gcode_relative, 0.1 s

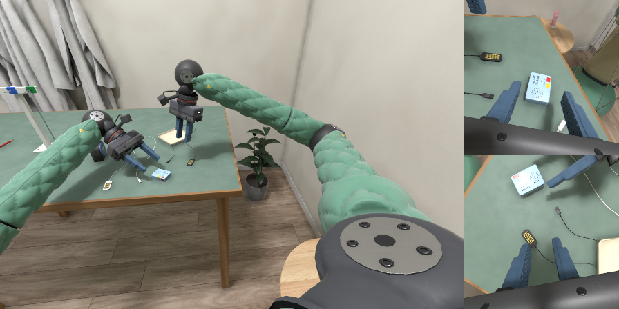R 705 -365 106, 4 22 -97, 97 23 9, 31. L 715 -232 53, -75 -38 -55, -45 89 0, 58. Camera 128 -66 456, 61 -56 -56, -68 -73 0

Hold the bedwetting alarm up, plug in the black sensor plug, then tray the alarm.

T2 G91 G1 X-2.4 Y-0.5 Z-5.1
